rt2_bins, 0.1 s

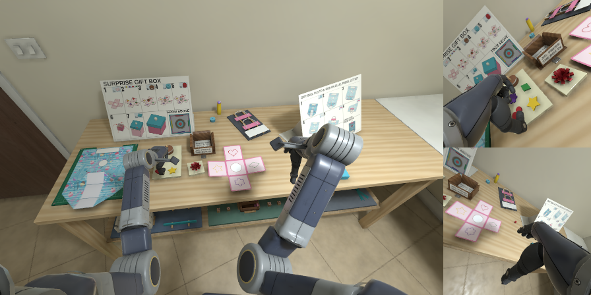R 500 -191 1000, 1 1 -100, 100 -5 1, 96, tips 15 -12 123, 21 106 124, 4 106 125, -13 107 122, -28 104 102. L 616 272 820, 12 1 -99, -99 -4 -12, 28, tips 16 -17 107, 17 -77 108, 6 -44 74, -10 -40 66, -22 -39 60. Base. Camera 114 5 1472, 69 4 -73, 5 -100 0

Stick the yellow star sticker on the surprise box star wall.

0 128 128 128 128 128 128 0 128 128 128 128 128 128 128 128 128 128 128 128 128 128 128 129 126 126 128 132 116 181 128 128 128 128 128 128 128 128 128 128 128 128 128 128 128 128 128 128
